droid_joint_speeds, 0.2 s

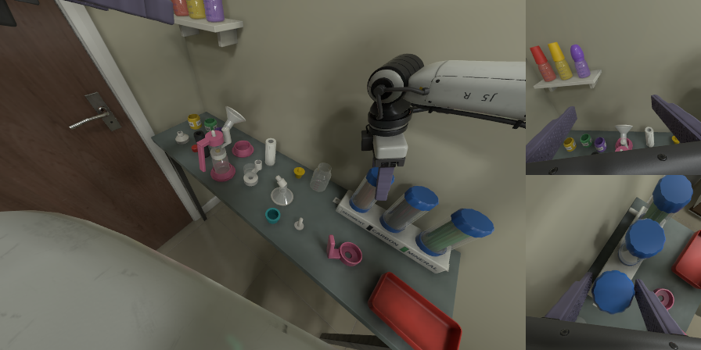R joints 107 11 -112 74 -80 94 142, 527 -130 150, 3 -34 -94, -99 -11 1, 72. L joints 32 78 40 141 -95 94 39, 379 345 483, 96 -5 -29, -7 -100 -6, 128. Torso joints 391. Base. Camera 142 32 508, 61 27 -75, 40 -92 0

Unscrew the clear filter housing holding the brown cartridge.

[-0.04, -0.11, -0.01, -0.26, 0.14, 0.13, 0.50, 0.75, 0.00, -0.01, 0.01, 0.00, 0.00, 0.01, 0.00, 0.00, 0.000, 0.000, 0.000, 0.00]
